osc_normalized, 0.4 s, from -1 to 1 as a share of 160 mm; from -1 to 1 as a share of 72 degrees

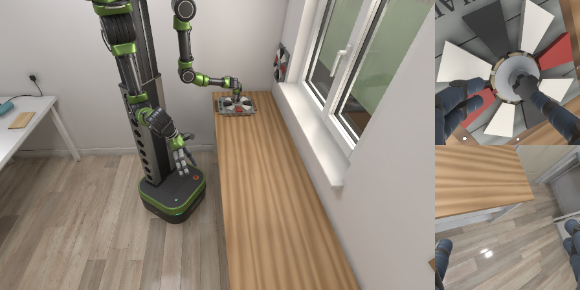R 548 -396 355, 66 -25 -71, 26 -80 53, 126, tips 0 -75 146, 12 74 147, -12 74 147. L 263 584 86, -8 26 -96, -5 96 26, 54, tips 0 36 145, 12 -35 147, -12 -36 147. Base. Camera 988 -907 1092, -38 63 -67, 85 53 1

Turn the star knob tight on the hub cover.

[-0.001, -0.004, -0.001, 0.000, 0.000, 0.000, -1.00, 0.000, 0.000, 0.000, 0.000, 0.000, 0.000, 0.000, 0.000, 0.000, 0.071, -0.455, 0.129, 0.172, 0.082, -0.091, 0.14, 0.000, 0.000, 0.000, 0.000, 0.000, 0.000, 0.000, 0.006, 0.000, 0.000, 0.000, 0.000]
